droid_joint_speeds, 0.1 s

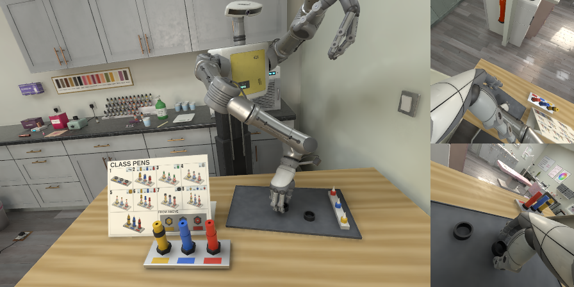R joints 75 36 -103 75 -118 81 -40, 624 -235 24, 0 0 -100, 27 -96 0, 39, tips 14 22 134, 25 77 136, 6 76 136, -11 43 71. L joints 111 2 -31 31 71 -100 80, 693 -204 586, -43 -54 -73, -79 -17 59, 104, tips 9 10 133, 25 -112 135, 6 -113 135, -11 -113 131. Torso joints 893. Base. Camera 1109 -708 593, -83 38 -40, 46 88 -12

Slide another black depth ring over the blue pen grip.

[0.00, 0.00, 0.00, 0.00, 0.00, 0.00, 0.00, 0.70, 0.000, 0.000, 0.000, 0.000, -0.016, 0.000, 0.000, -0.019, 0.000, 0.000, 0.000, 0.000, 0.00, 0.00, 0.00, -0.01, 0.00, 0.00, 0.00, 0.00, 0.000, 0.000, 0.000, 0.000, 0.000, 0.000, 0.000, 0.000, 0.000, 0.000, 0.000, 0.000, 0.000, 0.000, 0.000, 0.00]
